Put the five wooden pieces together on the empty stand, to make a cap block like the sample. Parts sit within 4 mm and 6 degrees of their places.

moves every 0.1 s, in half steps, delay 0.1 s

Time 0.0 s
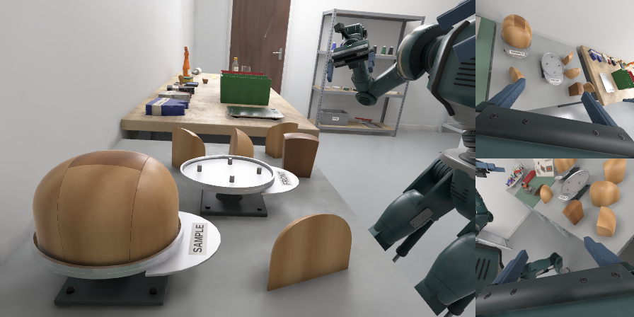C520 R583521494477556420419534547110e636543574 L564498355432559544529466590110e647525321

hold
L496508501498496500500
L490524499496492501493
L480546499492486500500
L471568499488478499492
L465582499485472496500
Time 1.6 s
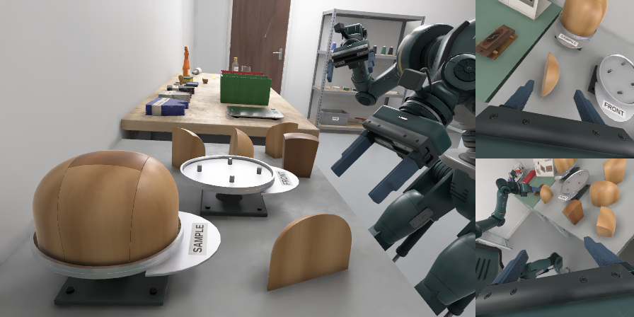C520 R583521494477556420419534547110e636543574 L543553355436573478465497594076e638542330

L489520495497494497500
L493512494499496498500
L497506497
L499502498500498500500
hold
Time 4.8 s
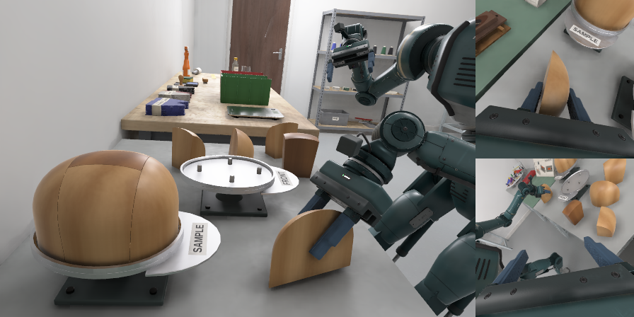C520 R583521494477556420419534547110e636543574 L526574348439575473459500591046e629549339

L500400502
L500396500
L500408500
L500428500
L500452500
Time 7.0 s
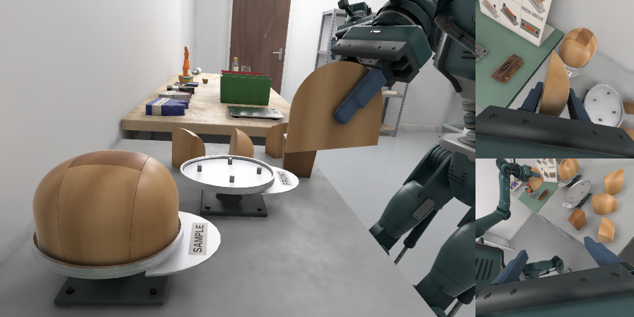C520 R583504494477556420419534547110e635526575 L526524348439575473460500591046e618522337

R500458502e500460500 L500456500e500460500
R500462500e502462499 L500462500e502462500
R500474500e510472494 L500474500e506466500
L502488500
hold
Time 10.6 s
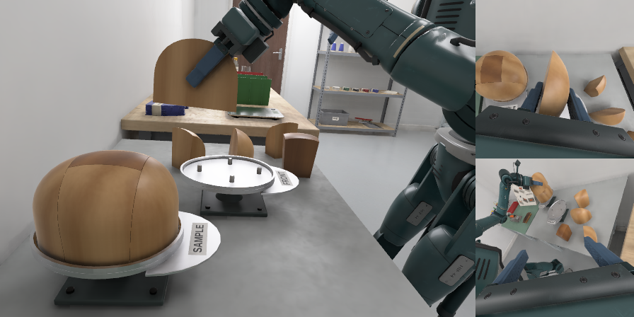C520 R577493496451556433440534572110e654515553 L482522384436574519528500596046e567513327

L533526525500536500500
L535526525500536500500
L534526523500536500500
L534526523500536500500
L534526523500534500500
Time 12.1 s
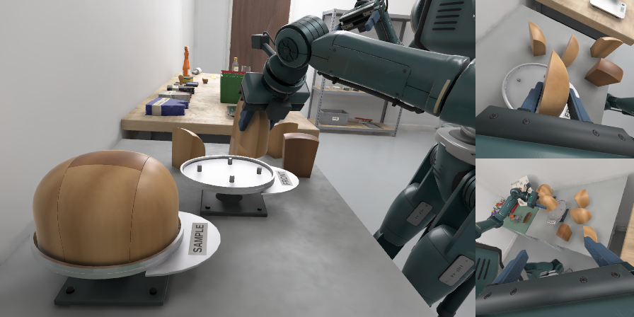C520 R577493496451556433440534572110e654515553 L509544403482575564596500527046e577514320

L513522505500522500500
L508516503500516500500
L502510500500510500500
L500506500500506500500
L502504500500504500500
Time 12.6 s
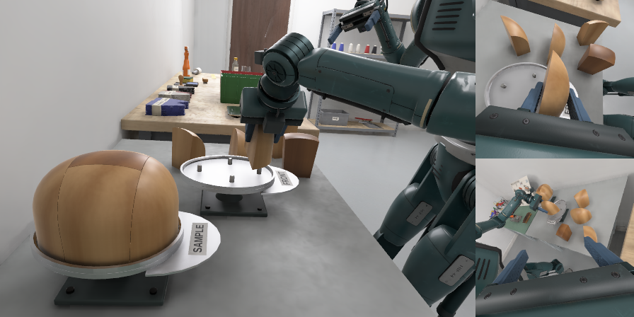C520 R577493496451556433440534572110e654515553 L513550405495575566600500508046e576516323

hold
hold
hold
L502508500
L506516499
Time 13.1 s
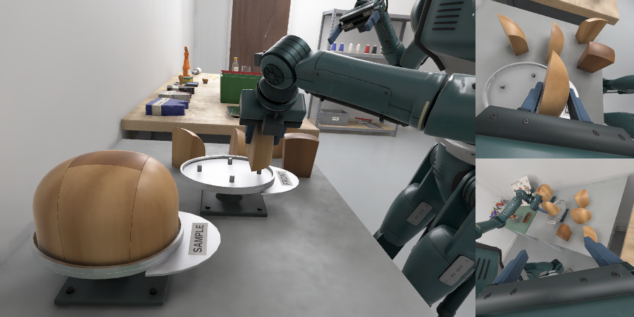C520 R577493496451556433440534572110e654515553 L513551405496575566600500506046e576517323

L506520501
L504518502500502500500
L502518500
L500516498
L500516498
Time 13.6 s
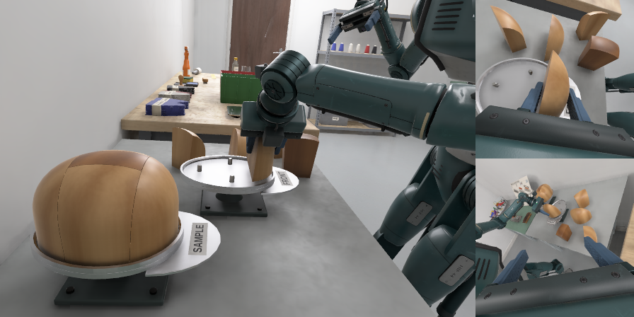C520 R577493496451556433440534572110e654515553 L514557405497575566600500505046e577518323

L500514500
hold
L500500500
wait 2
L500500500500500500518
hold
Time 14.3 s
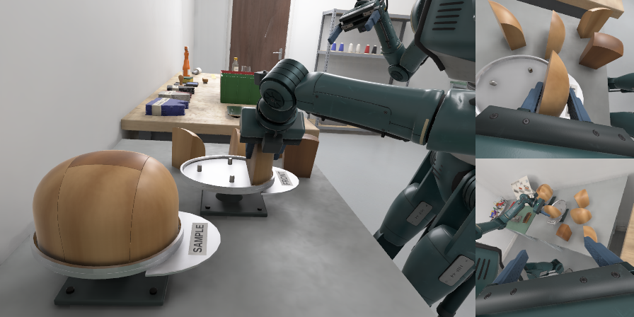C520 R577493496451556433440534572110e654515553 L514559405497575567600500505046e577519324

hold
hold
hold
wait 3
L501486490
L502470476
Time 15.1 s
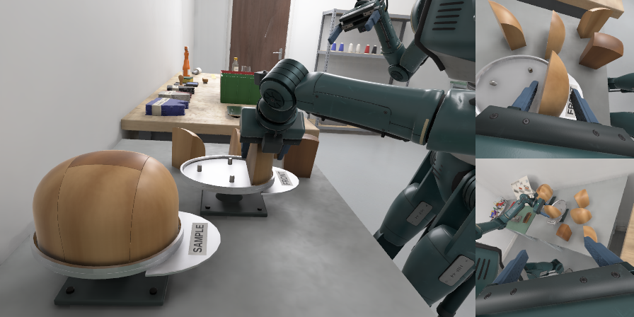C520 R577493496451556433440534572110e654515553 L514559405497575567600500505064e577519324

L502454462
L504446455
L504444455e511468473
L502450464500500498505
L499464488498500498500
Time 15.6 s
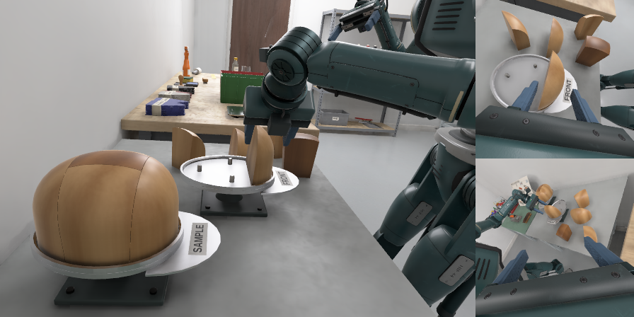C520 R577493496451556433440534572110e654515553 L515547395497575566600500505064e580511317

L496484518496498500503
L493506555494498501500
L490516581492496499504
L489520595490496499500
L488518600490496501505
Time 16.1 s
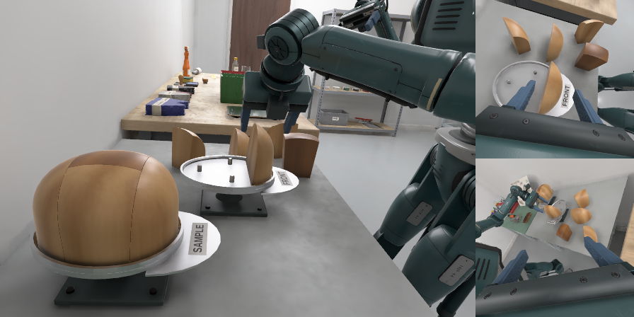C520 R577493495451556433440534572110e654515553 L514544401496577564600499507074e574514322

L488516600490496499500
L488516602490496499504
L487516598490496499500
L489516594490496501500
L493518571492496501500
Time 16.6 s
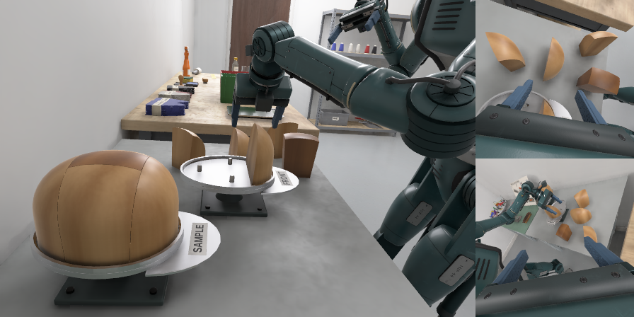C520 R577493496451556433440534572110e654515553 L510549431495584555599499510084e560521344

L495522547494496501503
L496520524496498500500
L497514514
L499510506
L500508504
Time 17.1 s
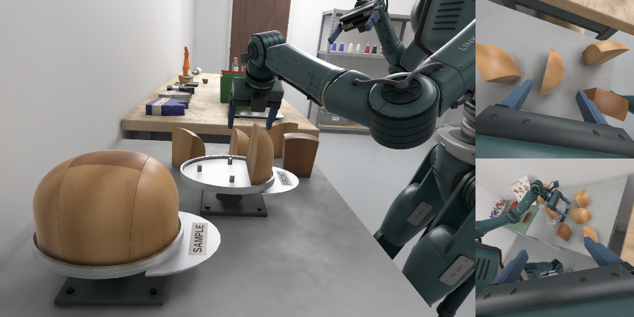C520 R577493496451556433440534572110e654515553 L509553443493587550599500513087e555523355

hold
hold
hold
L496510504
L495524513498500500500
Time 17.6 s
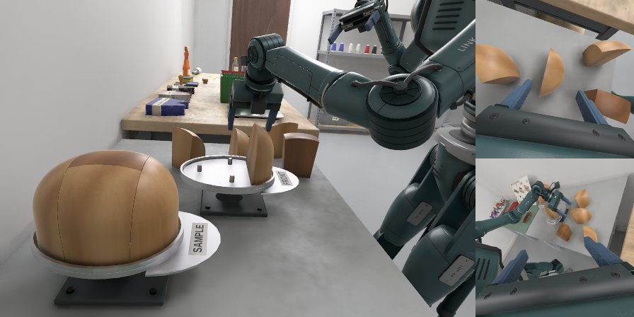C520 R577493496451556433440534572110e654515553 L508555444493586550599500513087e555523356

L496540522
L495552531e505518534
L495558533e508520537
L495556531500500500500e505516536
L497550526e503512530
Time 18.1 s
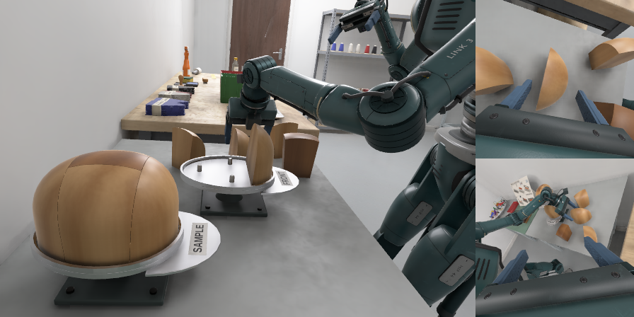C520 R577493496451556433440534572110e654515553 L507567451494587549599500512087e556526363

L498542522500500500500e503510526
L498532518e504508522
L497522512
L499510508
L500504502
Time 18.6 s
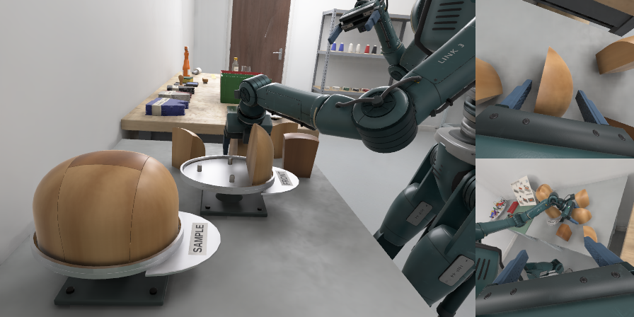C520 R577493496451556433440534572110e654515553 L507576456494587549599500512087e557529369

hold
L500500498500500500460
L500498500500500500460
L500500500500500500460
L500500500500500500460
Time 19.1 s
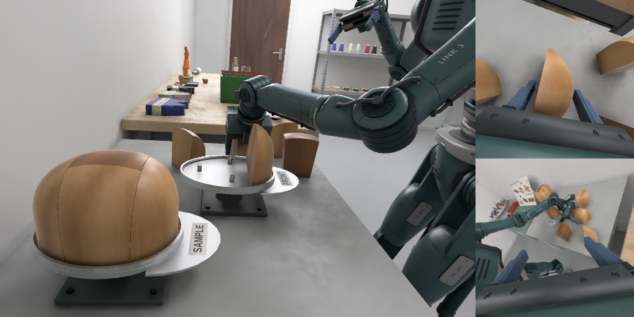C520 R577493496451556433440534572110e654515553 L507577456494587549599500512074e557529370

L500500500500500500460
L500500500500500500460
L500498500500500500490
L500486500500500500490
L500470500500500500490
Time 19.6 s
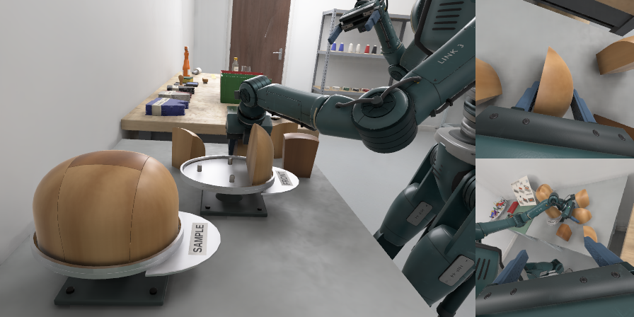C520 R577493496451556433440534572110e654515553 L507577456494587549599500512058e557529370

L498444502
L500426500
L500420500
L500426502
L500444502
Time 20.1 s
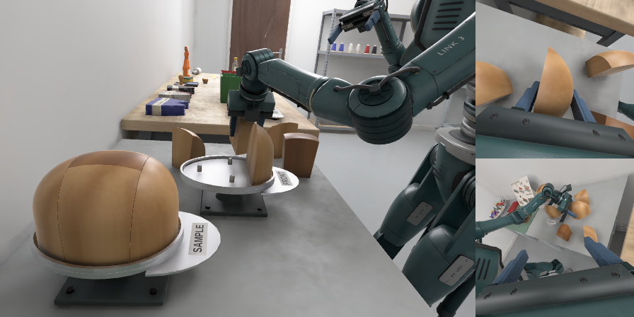C520 R577493496451556433440534572110e654515553 L507560456494587549599500512057e554525368

L500460500
L500476500
L500484500
L500490500
L500490500
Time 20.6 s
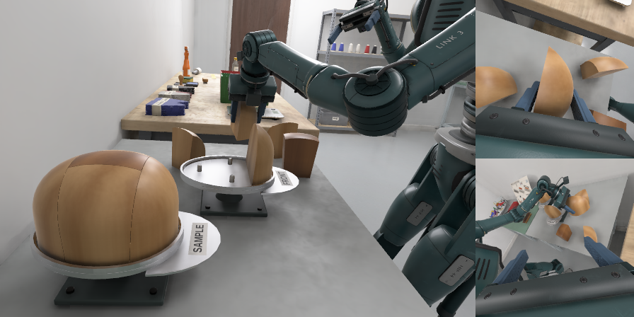C520 R577493496451556433440534572110e654515553 L507552456494587549599500512057e551522368

hold
hold
hold
L494496499500494500500
L488494497500488500500
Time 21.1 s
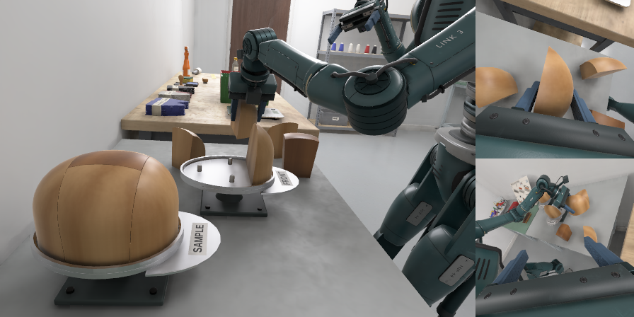C520 R577493496451556433440534572110e654515553 L507552456494587549599500512057e551521368

L479490494500478500500
L473488491500470500500e502504504
L469486489500466502500
L469486491500464502500
L467484489500462500500
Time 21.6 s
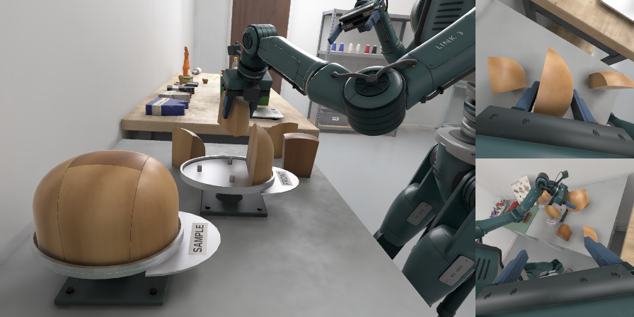C520 R577493496451556433440534572110e654515553 L501550454483587546594500534057e551522368

L469486489502464500500
L469486489500464500500
L469486489500464500500
L469486489500464502500
L469488487500462500500
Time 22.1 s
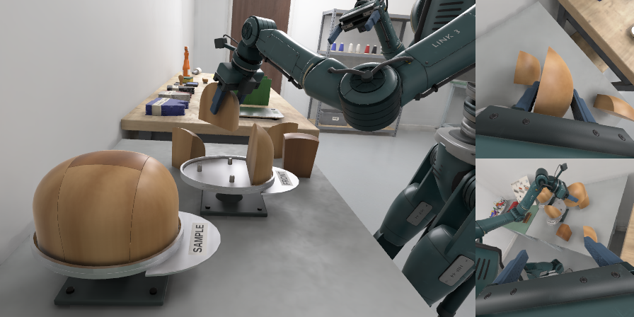C520 R577493496451556433440534572110e654515553 L491546451467587537574500567057e550521371

L471486487500464500500
L469484489500464500500
L469486489500464500500
L471486487500464500500
L473486487500464502500e485478512
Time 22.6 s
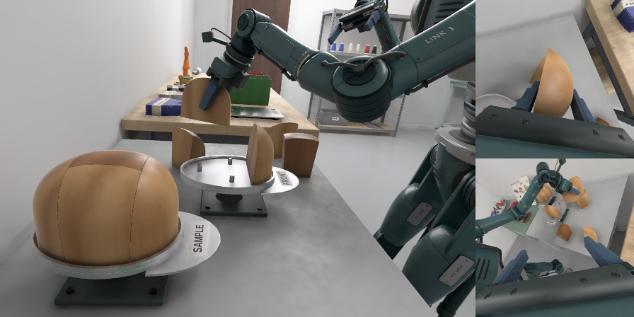C520 R577493496451556433440534572110e654515553 L482543448457587523547500588057e548518375

L474488484500464502500e478468506
L476488482500464500500e480468504
L480488478500464500500e482470506
L484490477500464500500e486472503
L489494473500464500500e486474501
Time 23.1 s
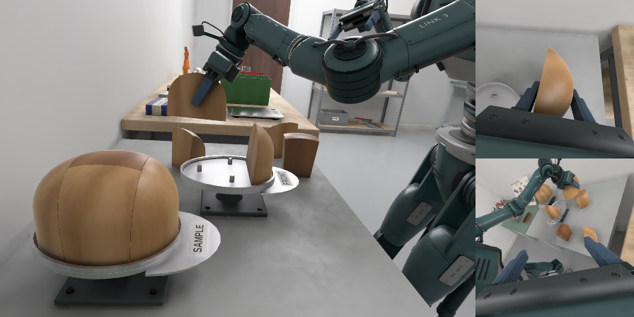C520 R577493496451556433440534572110e654515553 L476540444451587509517500598057e544511378

L493496471500464500500e488476497
L497496468500464500500e489478495
L501496466498464500500e489478495
L502496464498464500500e491480495
L502498464500462500500e491480493
